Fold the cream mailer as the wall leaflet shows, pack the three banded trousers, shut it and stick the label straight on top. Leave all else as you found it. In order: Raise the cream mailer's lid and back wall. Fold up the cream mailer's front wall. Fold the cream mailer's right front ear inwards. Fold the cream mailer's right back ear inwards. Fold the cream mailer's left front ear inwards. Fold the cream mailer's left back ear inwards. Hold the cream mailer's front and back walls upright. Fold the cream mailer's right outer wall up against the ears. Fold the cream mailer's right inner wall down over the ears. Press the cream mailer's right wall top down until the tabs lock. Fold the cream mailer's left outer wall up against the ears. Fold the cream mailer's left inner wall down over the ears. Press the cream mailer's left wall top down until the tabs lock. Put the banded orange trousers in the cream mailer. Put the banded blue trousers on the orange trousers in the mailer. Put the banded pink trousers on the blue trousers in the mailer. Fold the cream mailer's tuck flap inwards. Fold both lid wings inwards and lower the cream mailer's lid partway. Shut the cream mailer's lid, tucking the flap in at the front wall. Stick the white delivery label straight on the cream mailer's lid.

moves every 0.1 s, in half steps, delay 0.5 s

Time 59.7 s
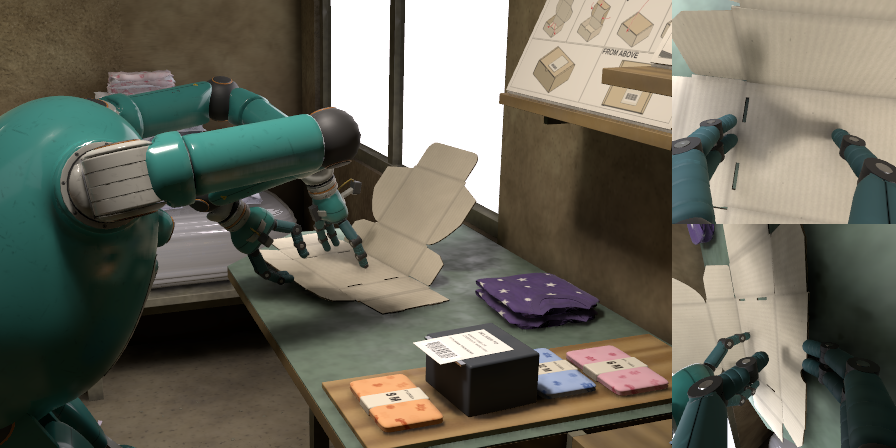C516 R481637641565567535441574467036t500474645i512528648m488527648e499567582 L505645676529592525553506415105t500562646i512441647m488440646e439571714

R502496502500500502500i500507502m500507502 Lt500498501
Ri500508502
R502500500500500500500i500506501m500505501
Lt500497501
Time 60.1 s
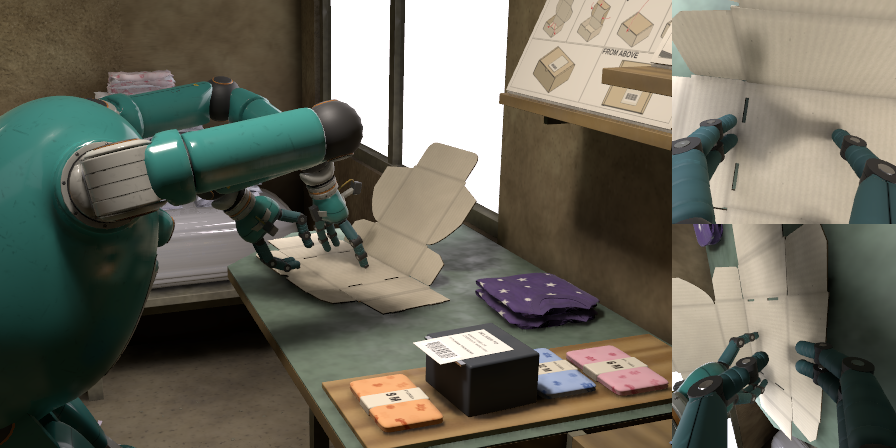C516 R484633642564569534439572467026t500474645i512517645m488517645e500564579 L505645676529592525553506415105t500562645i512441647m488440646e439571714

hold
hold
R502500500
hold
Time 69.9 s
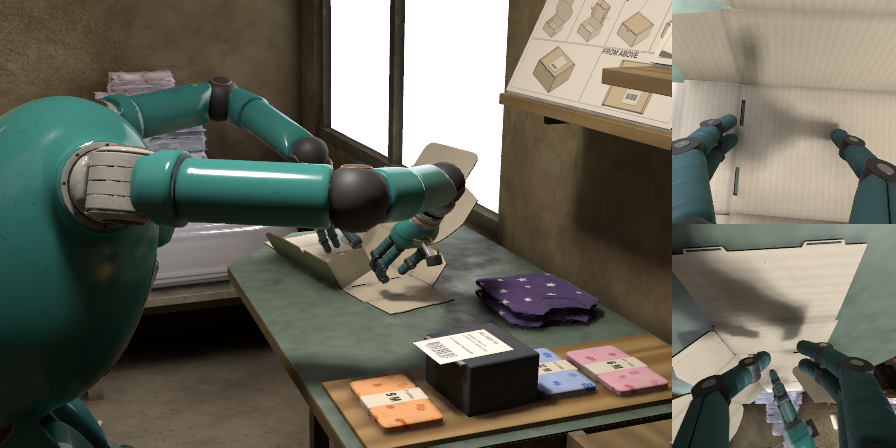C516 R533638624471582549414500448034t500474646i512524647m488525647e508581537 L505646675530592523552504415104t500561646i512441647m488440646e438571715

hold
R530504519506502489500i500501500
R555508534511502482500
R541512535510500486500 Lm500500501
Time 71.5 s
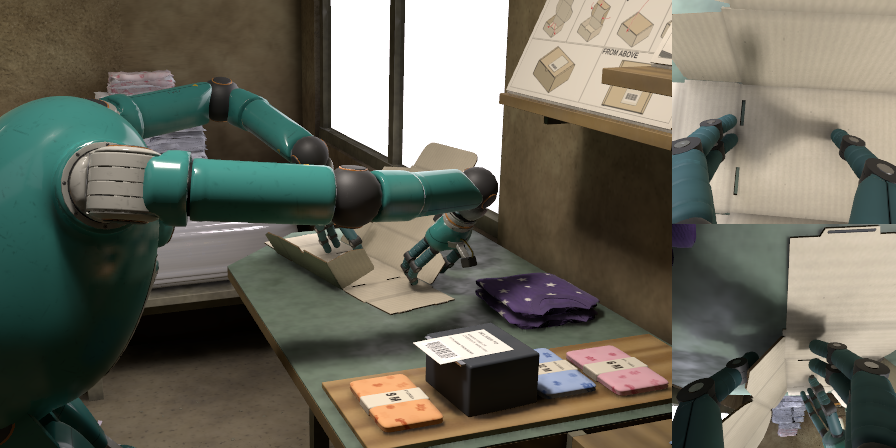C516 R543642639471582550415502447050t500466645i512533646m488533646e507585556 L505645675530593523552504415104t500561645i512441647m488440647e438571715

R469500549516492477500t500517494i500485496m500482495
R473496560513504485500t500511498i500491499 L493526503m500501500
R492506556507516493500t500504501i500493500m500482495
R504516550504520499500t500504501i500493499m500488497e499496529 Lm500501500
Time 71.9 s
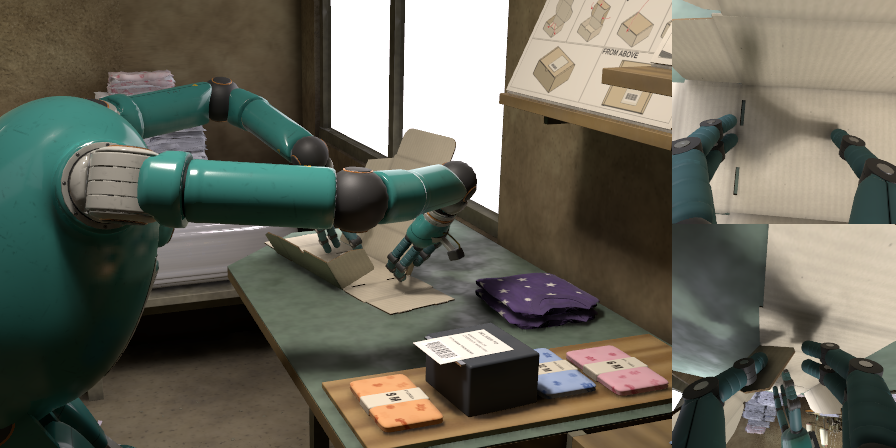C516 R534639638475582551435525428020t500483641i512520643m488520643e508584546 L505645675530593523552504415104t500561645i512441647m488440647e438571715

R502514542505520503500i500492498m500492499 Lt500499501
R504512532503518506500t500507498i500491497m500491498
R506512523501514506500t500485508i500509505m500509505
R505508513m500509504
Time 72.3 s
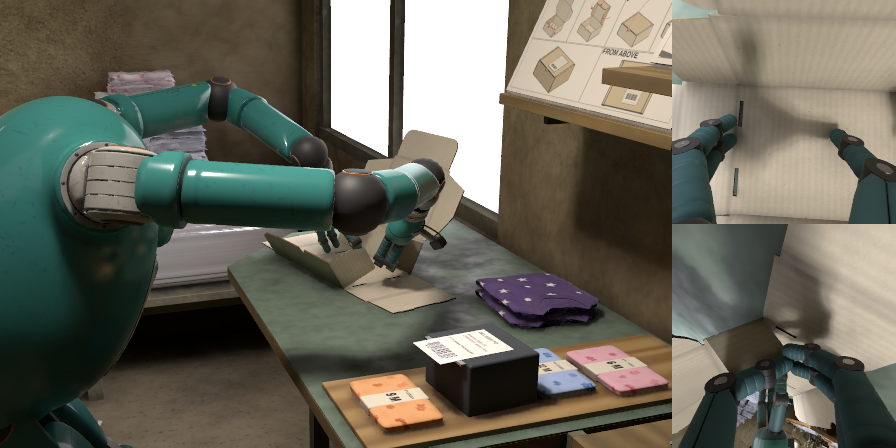C516 R528638648485580558444542429000t500500636i512507641m488508641e508584547 L505645676530592523552504415103t500560646i512441647m488440647e438571715

R502502502500500500500t500484506i500511503m500511503
R500492478499488496500t500488503i500507501
R499484453495476495500t500490501 Lt500499500
R510486435491476504500t500487501i500507500m500507500
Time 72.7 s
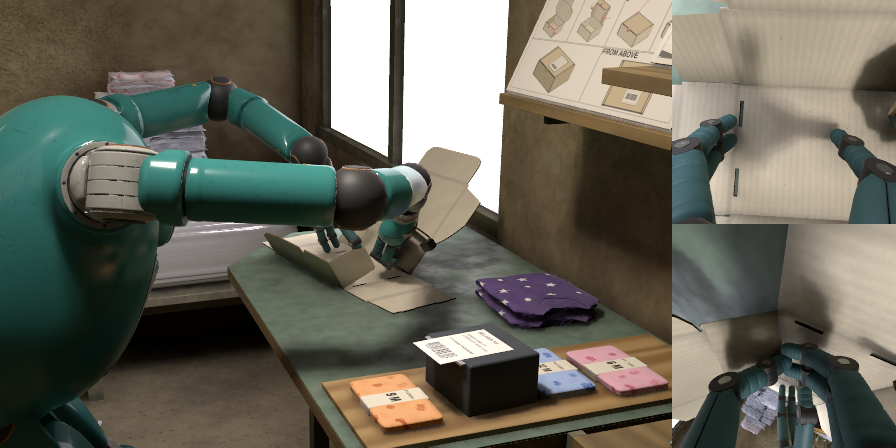C516 R529641656491578562434542438000t500500638i512505643m488505643e508584552 L505645676530593523552504415103t500561646i512441647m488440646e438571715

R520488433490484512500t500489500
R514494457492492512500t500497500 Lt500500501m500502501
R506500487t500503500 Lt500500501
hold
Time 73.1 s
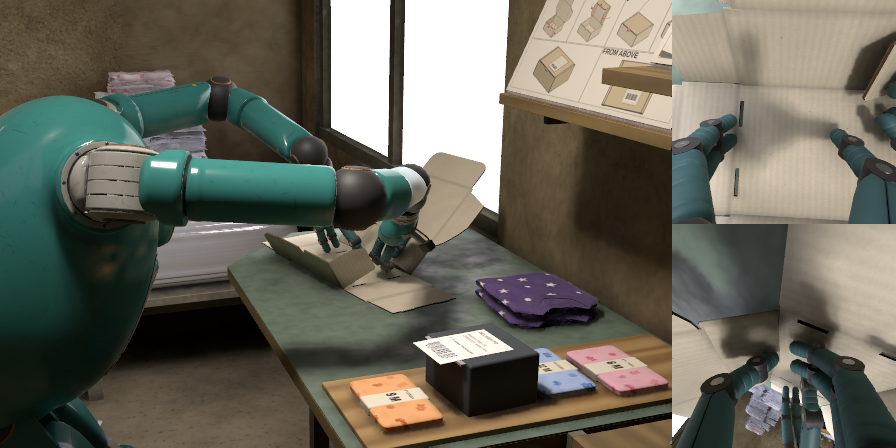C516 R529640654490579561437542435016t500483645i512516646m488516646e508584549 L505645676530593523552504415103t500561646i512441647m488440646e438571715

R502502502t500503500
R502500498498504502500t500499500i500502500m500502500 L492520502
R500496480490524522500 L485496509503498504500
R497486464479540541500t500498500i500503500m500503500 L477468519500494502500t500496500i500503499m500505500
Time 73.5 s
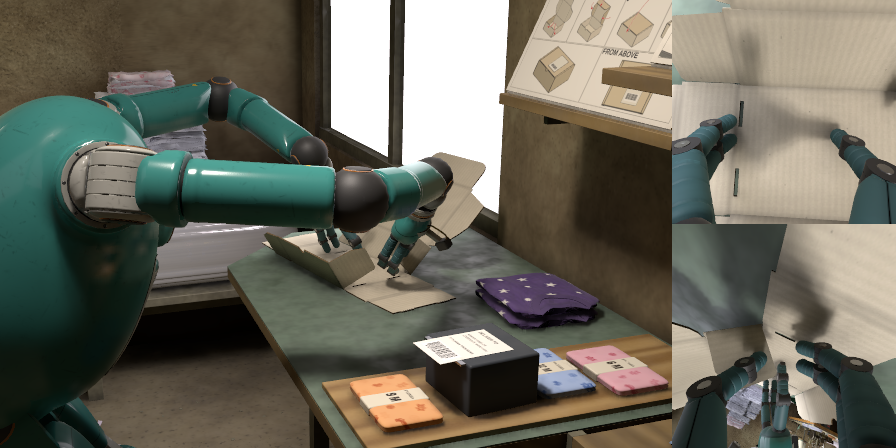C516 R531638642479581554442534426032t500473646i512522646m488522646e508583546 L505646676530593523552504415103t500561646i512441647m488440646e438571715

R490470461474532534500 L467456539491486496500t500494500
R484458470476512513500t500499500 L454468556478478494500t500492500i500507500
R483462487484480483500 L450484560473478495500t500492500i500505500m500504500e409484554
R488468500492452459500 L458492555473480495500t500495499i500509500m500508500
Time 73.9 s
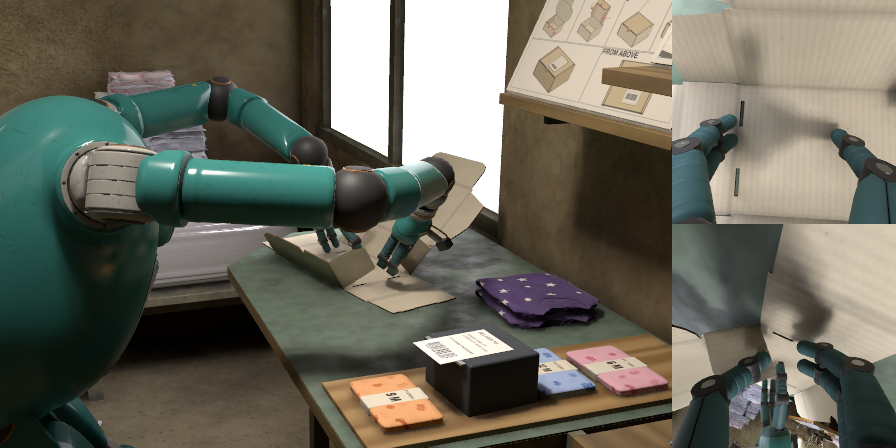C516 R530638642478581554438531428030t500476646i512523646m488523646e508583544 L504645676530593523552504415104t500562646i512441647m488441647e437570716

R489474508494440448500 L463496550471480495500t500493499i500505500m500511500
R490476510496438446500e497460515 L466496545469478496500t500494500i500508500m500512500
R488480510498438447500e495460507 L465498541469472498500t500493500i500511500m500510500
R486480513498438449500e497470505 L466500537467468500500t500494500i500512500m500507500
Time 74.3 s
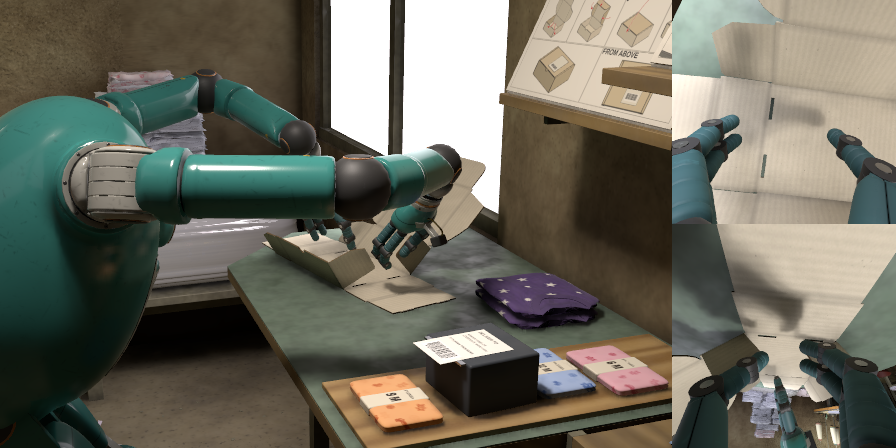C516 R528631634474586544423509437034t500474646i512525646m488525646e508575544 L496638685530594517563494422092t500555646i512446647m488445647e421566726

R481486520491438453500e496474519 L470502534462462503500t500493500i500512500m500505500
R477490529483438454500 L472502532456454506500t500493500i500507500m500508500
R473488542475438456500 L475498529453448509500t500489500i500506500m500511500
R465502552468442459500 L472504524452444513500t500488500i500505500m500512500
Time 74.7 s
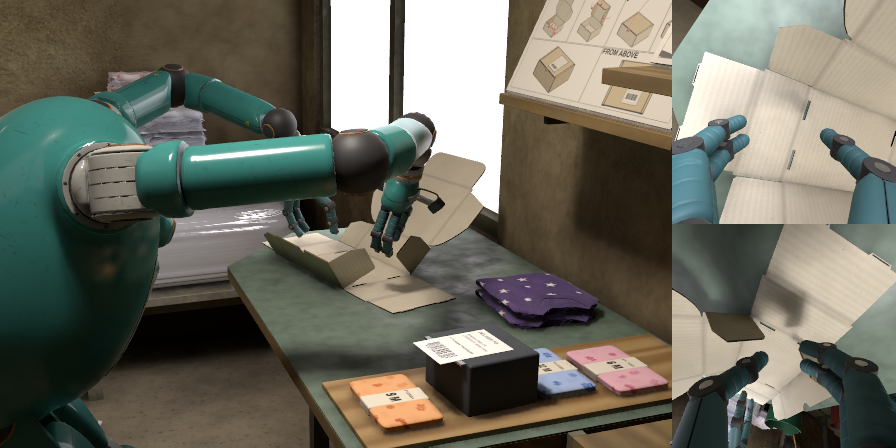C516 R526624636495595532473530408034t500474646i512525646m488525646e508566546 L486637696532595499576473441072t500546646i512456647m488458647e404565732

R460506567471456467500 L472500515452442517500t500489500i500505500m500505500
R457522571477470476500 L469504508452442524500t500495500i500505500m500504500
R466554555488484488500 L465508499452444526500t500496500i500505500m500502500
R478580535 L461512489454448527500t500499500i500500499m500501500
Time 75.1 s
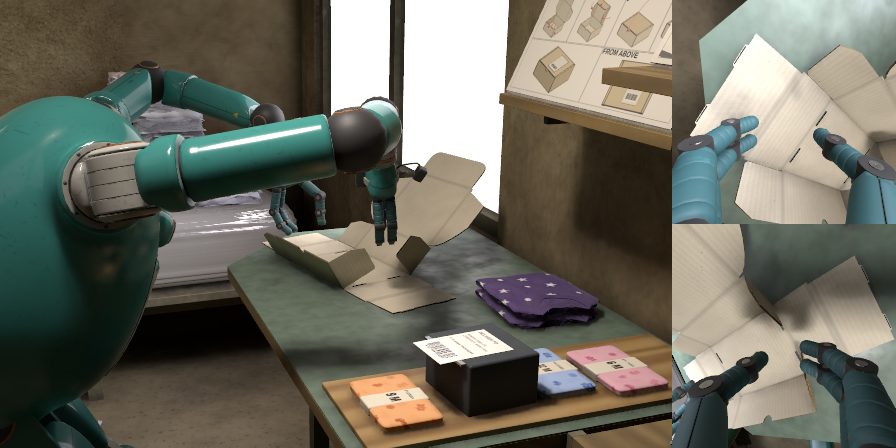C516 R523621641513596525521522405034t500474646i512525646m488525646e506560555 L481637702532593482590464474057t500539646i512466647m488465647e391564734

R490582514 L452520481465462521500t500501500i500499500
R497568505 L448528473478478514500t500503500i500497500m500497500
R498550500 L461526467489490506500t500504500m500496500
R500538500 L485520462
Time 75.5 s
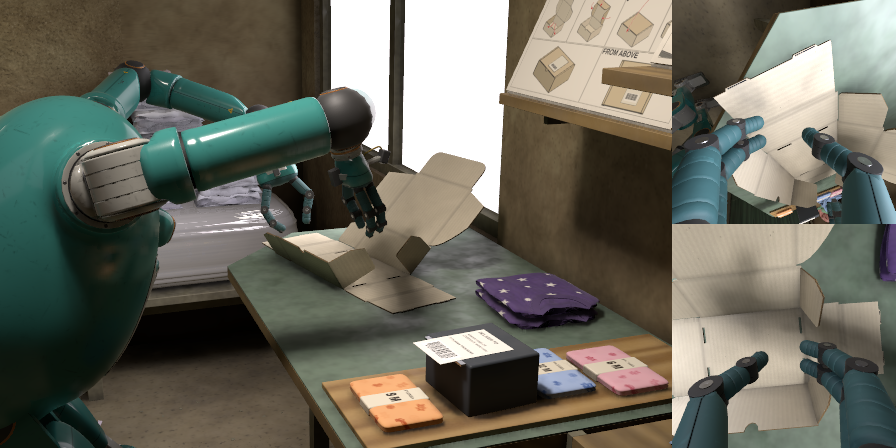C516 R514624655528595512551495414034t500474646i512525646m488525646e501560575 L474637704531587463594478527039t500528646i512471647m488473647e384564734

R500530500 L507510462
R500528500 L521504461
R500526498500500500500 L532502465
Rt500499500 L539500470e541506500
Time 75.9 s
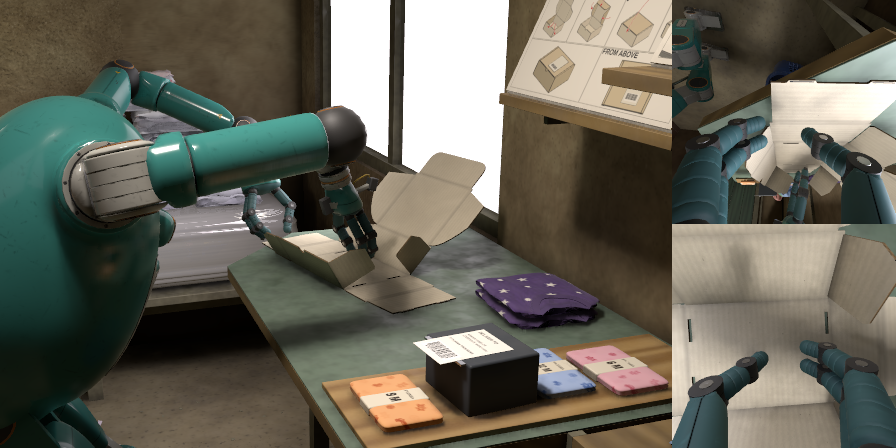C516 R512641658529595512552495415034t500474646i512525646m488525646e501569579 L464642699530582451585500553040t500529646i512471646m488473647e378563734

Rm500499502e500506502 L544494487e541504500
Rm500498502 L548486505t500495500i500504500m500505500
Rt500502500i500498500m500500502 L543482512t500495499i500503500m500504499
Rt500507498i500494498m500497500 L540482507500500502500t500486496i500510498m500512497
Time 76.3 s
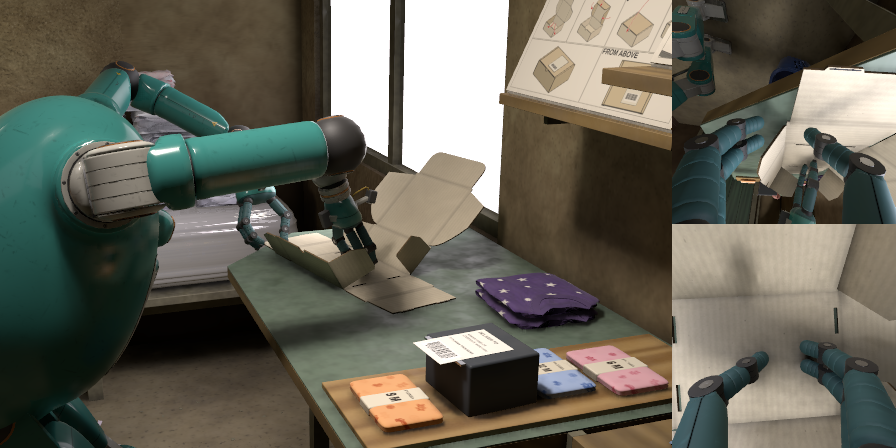C516 R512644658529595512552495415034t500475645i512525646m488526645e501570579 L466644691531582451585500553044t500531646i512470646m488470647e383565735

Rt500512497i500491498m500494500 L544484498495500507500t500478492i500516495m500519494
L549488489490498514500t500477490i500518494m500521493
Rt500505499i500497500 L550492472486498521500t500481491i500515494m500520493
Rt500490503i500507502m500499503 L552492453483498526500t500480489i500511496m500525492
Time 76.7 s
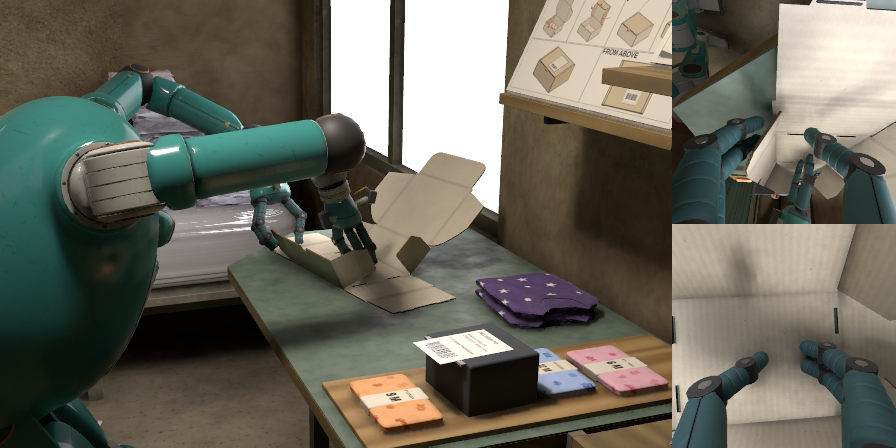C516 R512644658530595512552495415034t500474645i512525646m488526645e500570579 L475642689530582451585500553041t500529646i512472646m488470647e390566735

Rm500494502 L545500438483496526500
Rt500486504m500487501 L536506434484494523500t500484491i500503500
Rt500485504m500479499 L525508440485492519500t500487492
Rt500485504m500473498 L517506452489492516500t500488493i500501500m500529490
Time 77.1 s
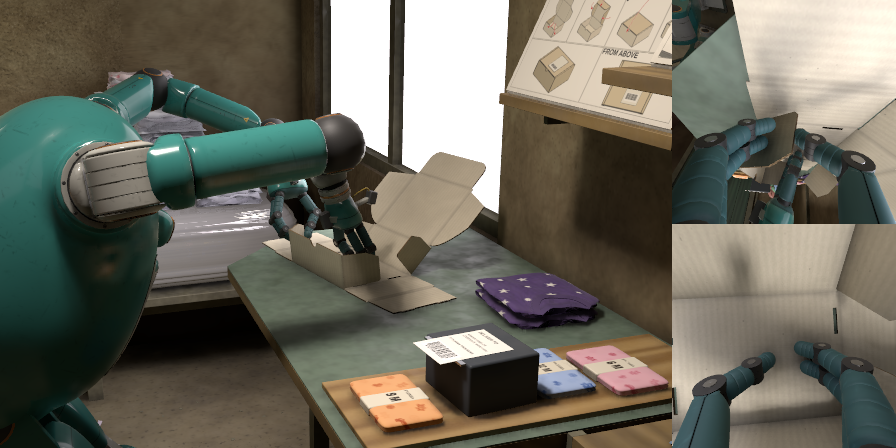C516 R513644657530595511552493415021t500485642i512517645m488528645e500570580 L482639689523582447585510552017t500515642i512488642m488473645e402570733

Rt500485504m500469497 L512504465492492510500
Rt500488503m500467495 L508502476495492505500
Rt500490502m500467494 L507500484
Rm500470493 L509498494498492500500
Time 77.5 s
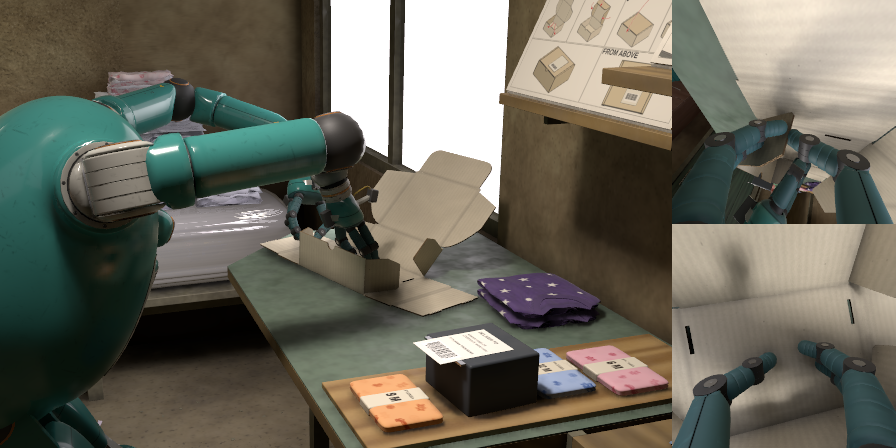C516 R514644657531594510552492415035t500482643i512524647m488544648e500569580 L488641677506578438582532547009t500509639i512495639m488470646e415575729

Rt500490502m500479494 L514486522504492491500t500483492i500508498m500534489
Rm500492498 L514474552510494480500
Rt500488504m500512504 L500470575517494470500i500510496m500535488
Rt500491503m500518505 L482476585518492466500t500488494i500507497m500526492e419460524
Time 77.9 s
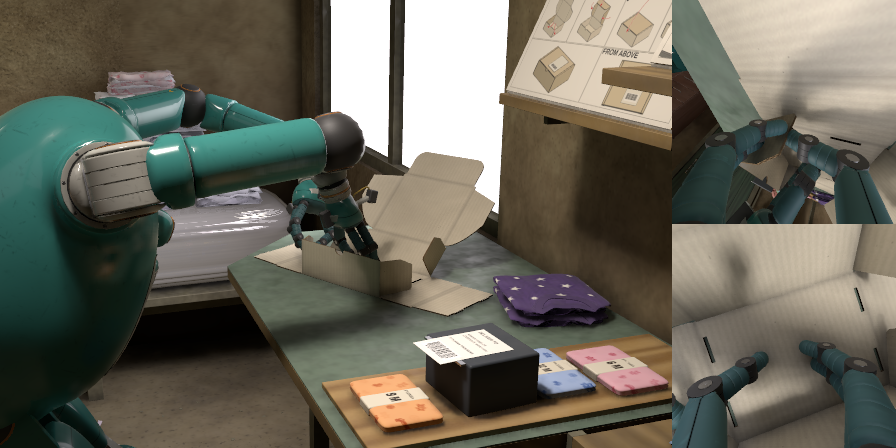C516 R513644657531595510552492415036t500474645i512525647m488530647e500569580 L487643671501576435580538547008t500508638i512495639m488471646e418576728

Rm500517504 L475486594518494466500t500496498i500502499m500507498
Rt500501501 L479492602518496468500t500499499i500500499m500497500
Rt500506500m500505501 L490500608513496481500t500501499i500499500m500494500
Rt500509500m500506502 L505506603t500505502i500495501m500493501
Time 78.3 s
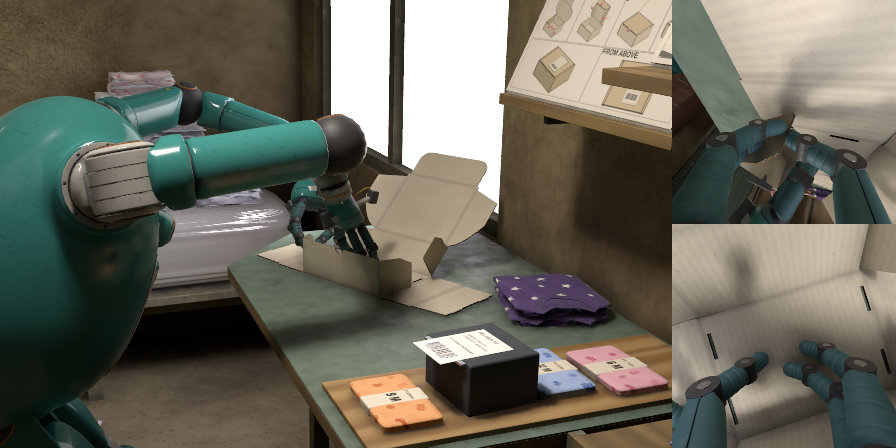C516 R513644659530594514551497414027t500471645i512525647m488506642e501570579 L488640678509579439583528549006t500507640i512495641m488473648e411573731

Rt500511499 L528508582t500517504i500482504m500489500
Rt500513499m500506502 L542506557500500500500t500527505i500473505m500483500
Rt500514498m500507502 L530504531t500524504i500476504m500488499
Rt500514498 L512502510t500516502i500484502m500495499
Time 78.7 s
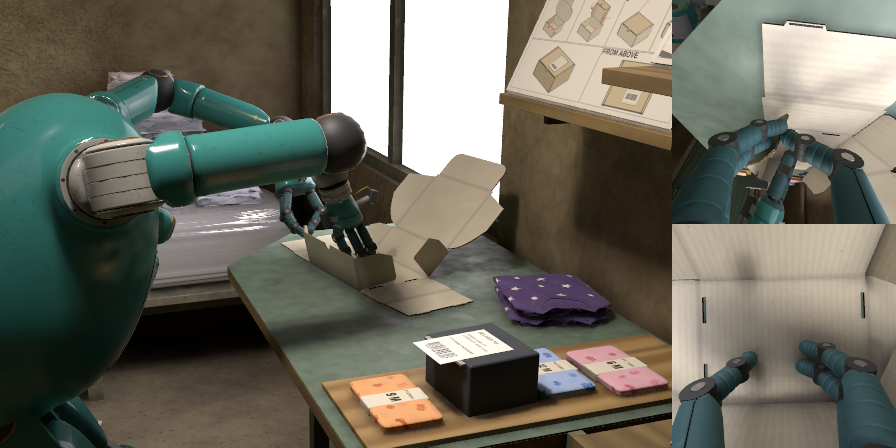C516 R513644659529594515551498414044t500462647i512525647m488521645e501569579 L484638698530582451585501552002t500505639i512495641m488477647e395568734

Rt500512498m500508502 Li500492501m500502500
Rt500509498 Lm500504500
Rm500509503 Lt500502500i500498500
Rm500510504
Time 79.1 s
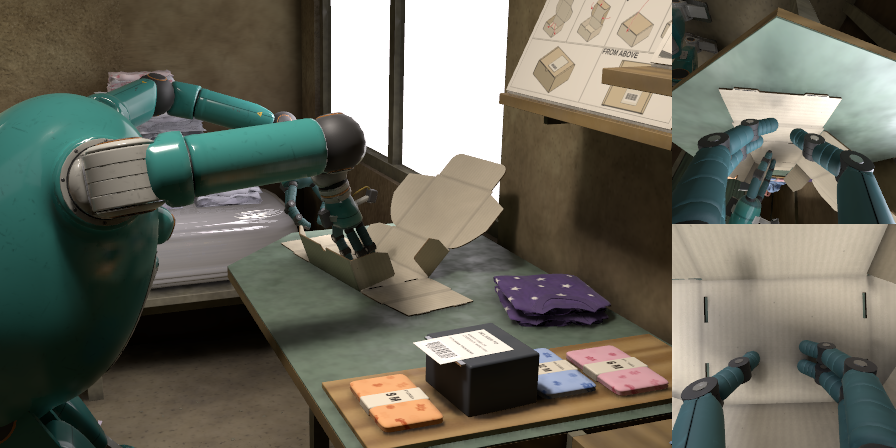C516 R512644659529595515552498415039t500467647i512525647m488522646e500569579 L490640714531582451585500553039t500525644i512476645m488463647e401572734

Rt500501499m500511504 L502502502
Rm500513505 L504502501
Rt500498500m500514505
Rt500496501m500515505 Lt500500501
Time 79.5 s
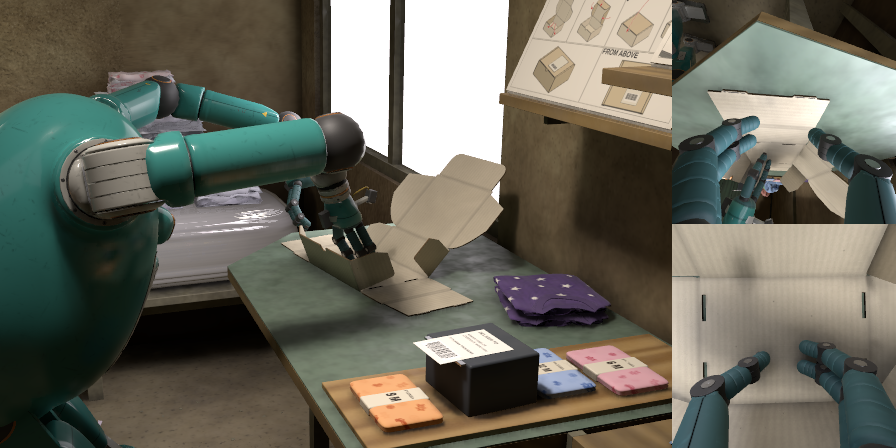C516 R512644659529595514552496415028t500478645i512525647m488521645e500569579 L490640715531582451585500553055t500536645i512465647m488463647e401572734

Rt500495502m500517506
Rt500495502m500518506
R500512492t500494502m500519506 L494500489t500497500i500502500m500502500
R504494491498502502500m500520505 L481498467500502500500t500487498i500509499m500510499
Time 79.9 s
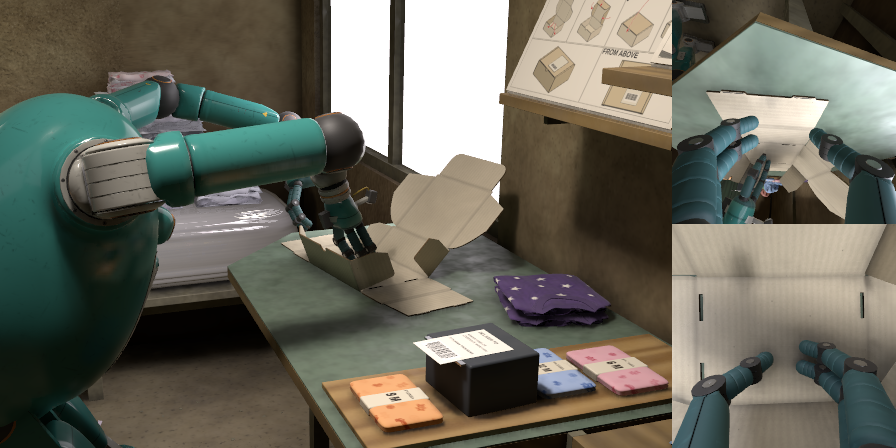C516 R513644658530595513552495415026t500480644i512525647m488520644e500569580 L490640715531582451585500553056t500537645i512464646m488464647e401572734

R520486486496504501500m500520504 L473496452500504500500t500495500i500505500m500505500
R540488486494506499500t500500499 L472494450500504500500t500498500i500502500m500502500
R542498488494508499500m500493498 L478496461500504500500i500500501m500500501
R527510493496504499500m500487497
R513518495498502498500t500501500m500487497 Lm500501500
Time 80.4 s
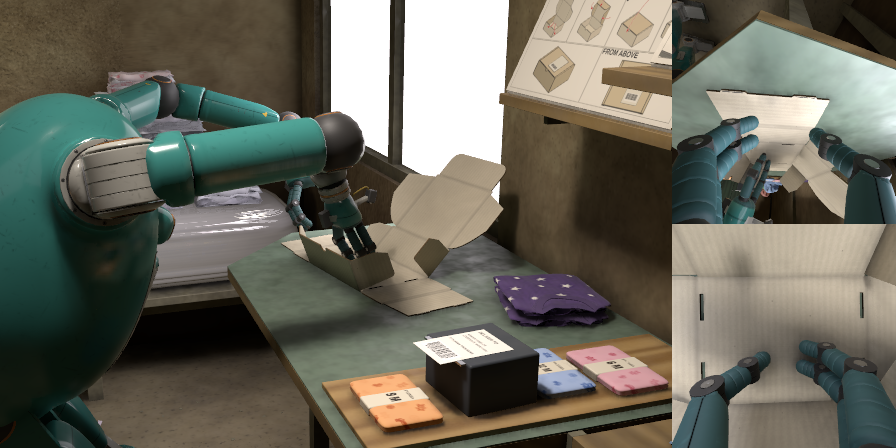C516 R512644658529595511552494415036t500473646i512525647m488529649e500569580 L488640711530582451585500553050t500533645i512467646m488466646e399571734

R504524499
R500522500
hold
Rt500497502
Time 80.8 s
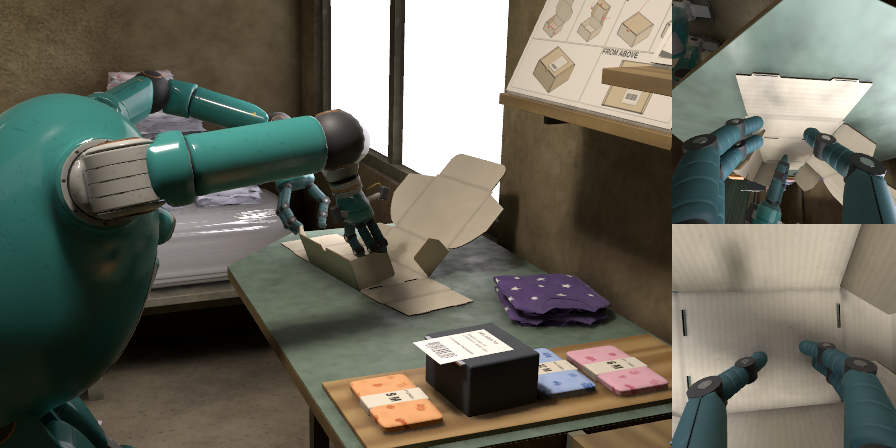C516 R520643655530595506548491413040t500473645i512525647m488535649e500569580 L484638704529582451586499551044t500531645i512469647m488469647e395569734

Rm500498500 L502502500
hold
Rt500496502 L502504491
Rm500497500 L503510475
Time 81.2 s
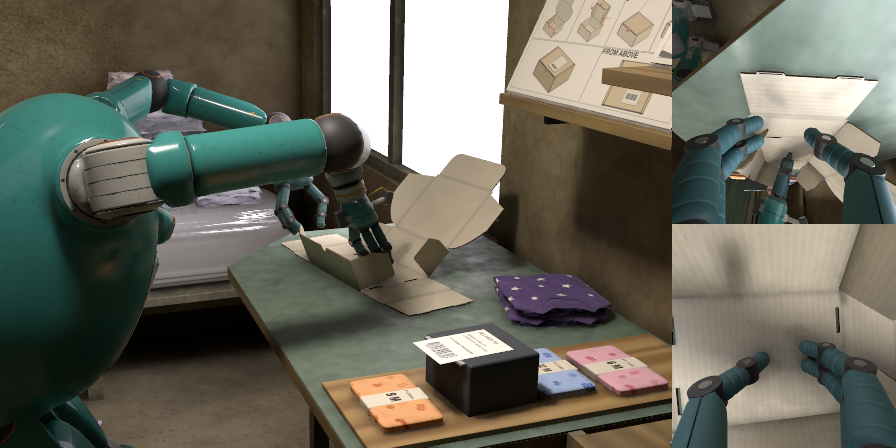C516 R520644655531595507548491413032t500476644i512525647m488526647e500570580 L484638704529582451586499550044t500531645i512470647m488470647e395569734

Rt500495502 L506514458
L507512450
Rt500494503m500497500 L512508455t500497500i500503500m500502500e522496496
L520500468t500489497i500509498m500509498e526496495
L526494479t500495500i500506500m500505500
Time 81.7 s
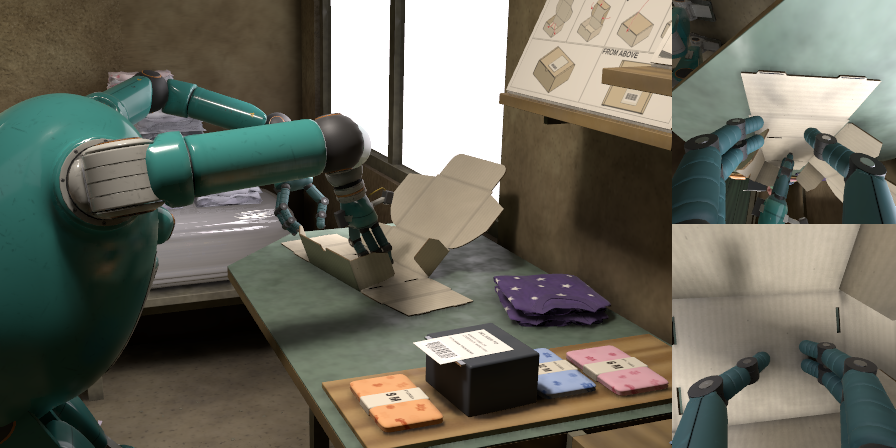C516 R520644655530595507548491413032t500476645i512525647m488526647e500570580 L484639702529582451586499550044t500531645i512470647m488470647e396569734

L528494488498500502500t500499500i500501500m500500501
Rt500493502 L535492491495500507500t500495499i500504499m500504499
Rt500492502m500501500 L540496484491500516500t500482493i500514495m500514495
L540498474488500523500t500477491i500518494m500519494
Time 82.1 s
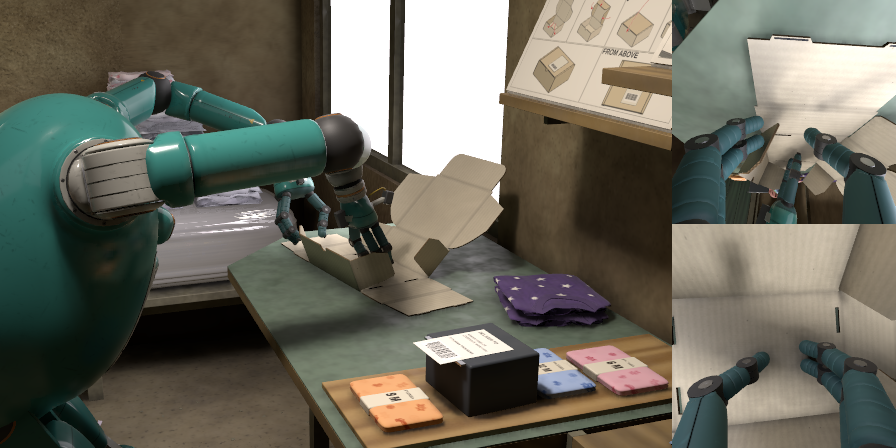C516 R520644655530595507548491413032t500476645i512525647m488525647e500570579 L486641692529582451586499550041t500529645i512471647m488471647e400569734

Rm500502500 L538502464486500525500t500473487i500523491m500524491
Rt500491502 L530506456486500523500t500486495i500514496m500515496
L519510450486500523500t500488495i500513496m500514496
L509512451488500523500t500494499i500509498m500508498
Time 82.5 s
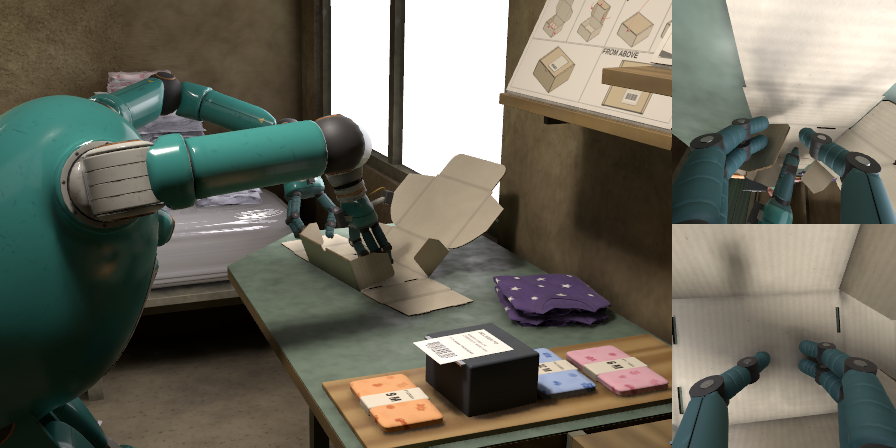C516 R520644655530595507548492412031t500476645i512525647m488523647e500570579 L492639689526582448586504550029t500522644i512477646m488475646e408571732

Rt500491503 L502514455489500518500t500515509i500491506m500491506
L498516466492500514500
Rt500491503 L494514479495500507500m500490505
R502522498t500490503 L496508489m500493502
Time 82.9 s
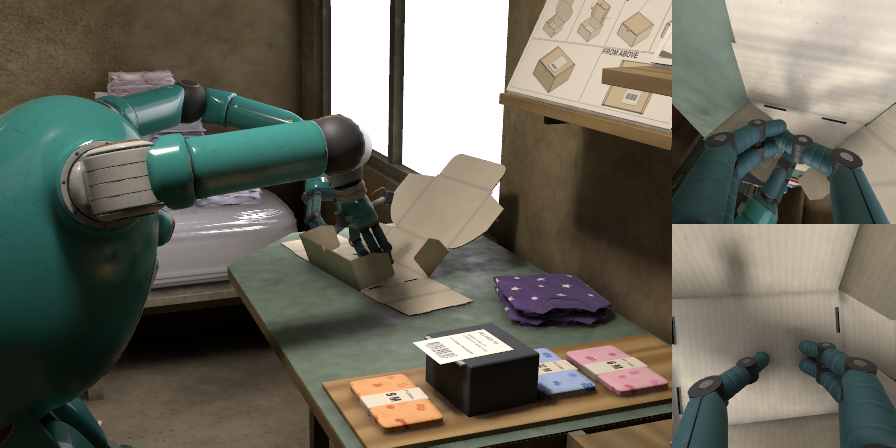C516 R520644655530595507548492412032t500475645i512525647m488525647e501570579 L499639680511579440584525549000t500500636i512495641m488495641e422576726

L499504496m500495501
L505496515503500495500
L511486545508500486500
L503480569514500475500t500505501i500495500m500494501
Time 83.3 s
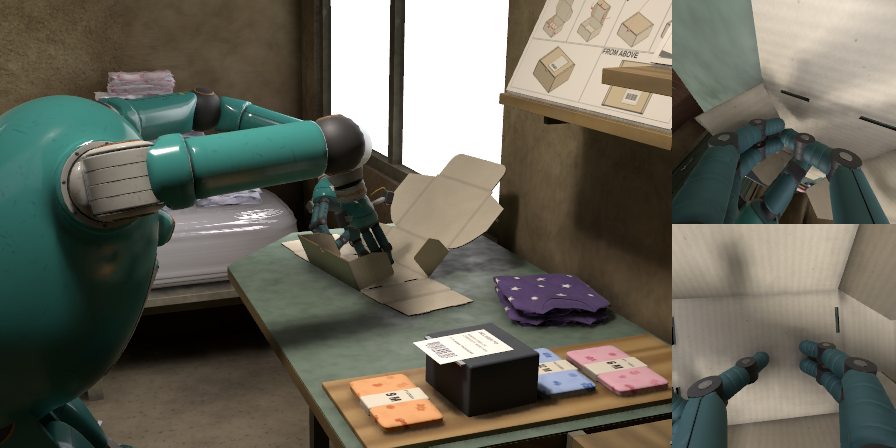C516 R520644655530595507548492412033t500475645i512525647m488525647e501570579 L498642671501576435580538546006t500512644i512489646m488489646e427578724

Rt500490503 L486484578519500470500m500495500
Rt500489503 L473492585518500468500t500508500i500492500m500493500
L469496592518500466500t500509500i500491500m500493500e414472531
L480502598515500475500t500506500i500493500m500495500
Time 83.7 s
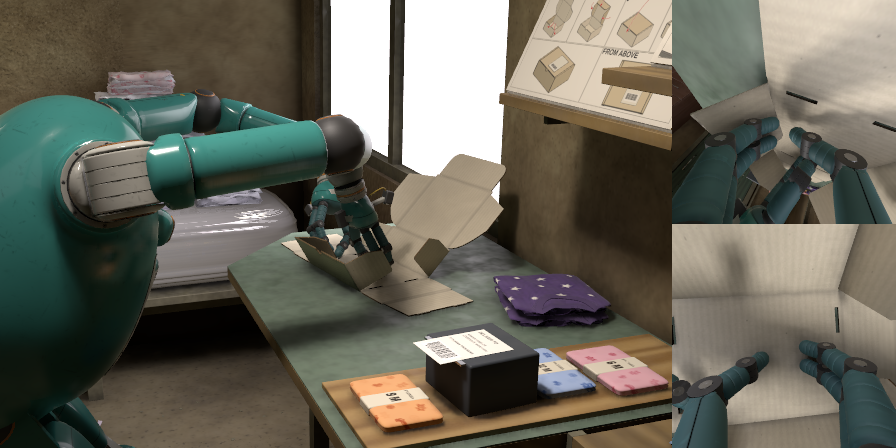C516 R520644655530595508548492412033t500475645i512525647m488525647e501570579 L498642672504577436581535547012t500515645i512487647m488484647e425577725

L501506600508500488500t500509500i500491500m500493500
L525510589t500506500
L544508569t500511500i500489500m500490500
L541506543i500492500
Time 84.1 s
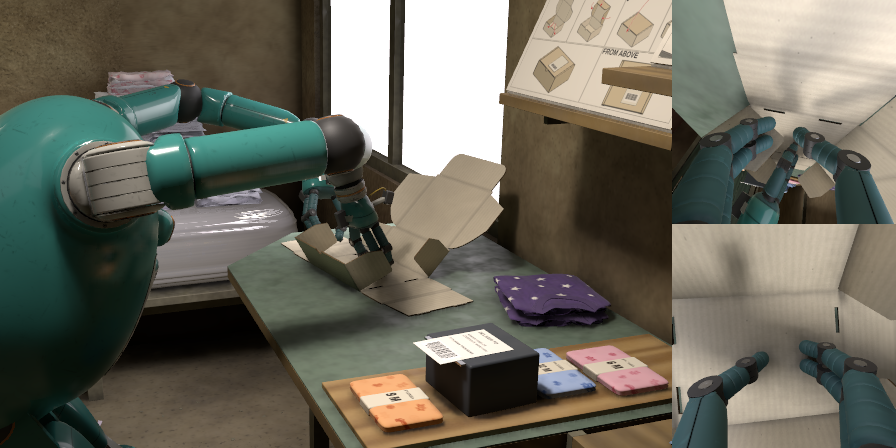C516 R520644655530595508548492412033t500475645i512525647m488525647e501570579 L495639690522581446586510550025t500521646i512480647m488479647e408572732

L522504518
hold
hold
hold
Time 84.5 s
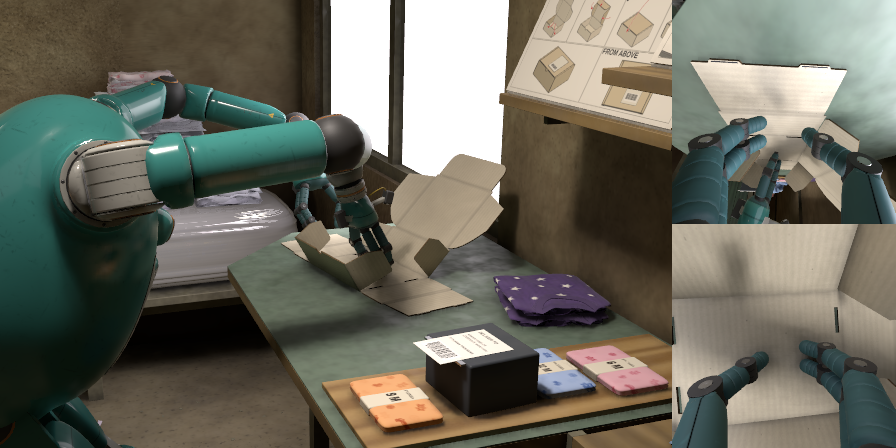C516 R520644655530595508548492412033t500474645i512525647m488525647e501570579 L497639710529582450587500550042t500530646i512471647m488471647e409574732

L502502502
hold
Rt500490502 L503502504
hold
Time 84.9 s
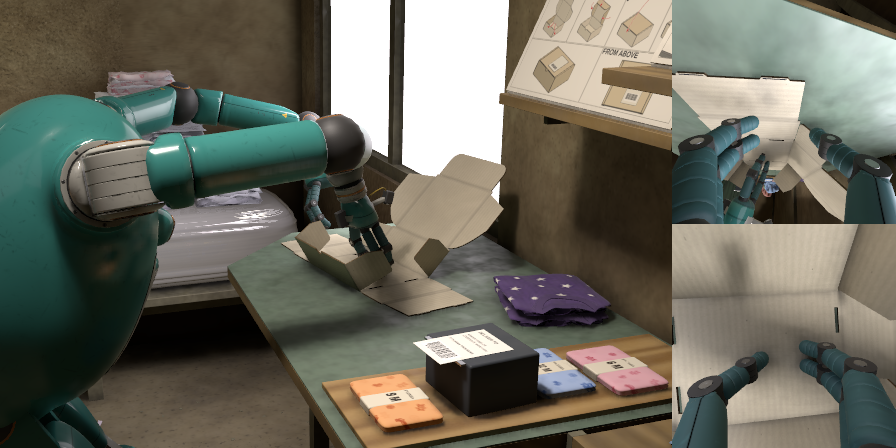C516 R520644655530595508548492413033t500474645i512525647m488525647e501570579 L500640714529582451587500550055t500537646i512465647m488465647e412575731

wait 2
L539506521
L572510537498500500500
L561512521
Rt500491503 L532510498
